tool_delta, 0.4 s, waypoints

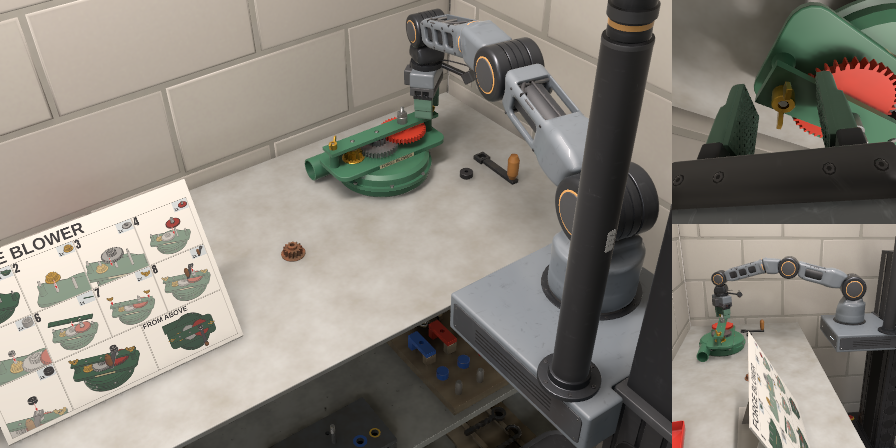R 142 886 1531, 0 100 0, -33 0 -95, 50. Base. Camera 1015, -4 62 78, 100 7 0

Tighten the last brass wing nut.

R500500500500500404500 B500500500
